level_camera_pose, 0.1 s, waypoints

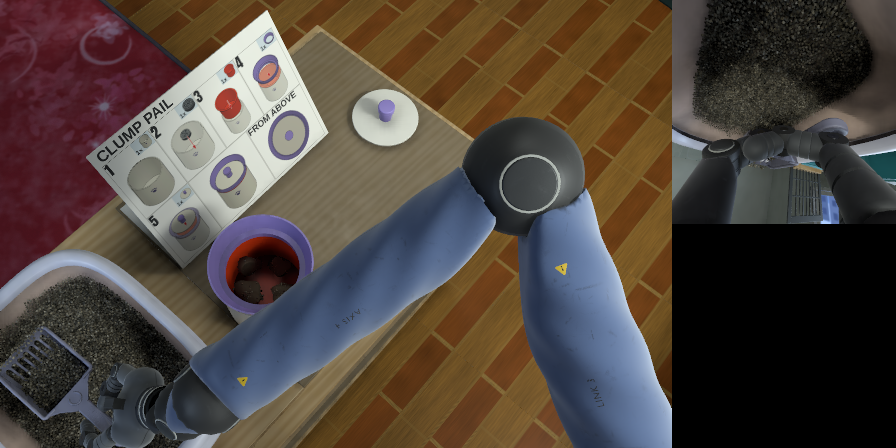R -367 1026 132, -67 74 11, -10 6 -99, 0, tips 0 -3 165, 15 -23 121, -15 32 178. Base. Camera 1173, 0 92 40, 100 0 0
R408756283433574511490506401000t500500500i500500500m500500500 B500500500

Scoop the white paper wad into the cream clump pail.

R410756281438578506490500400000t500506497i500500501m500483495 B500501502
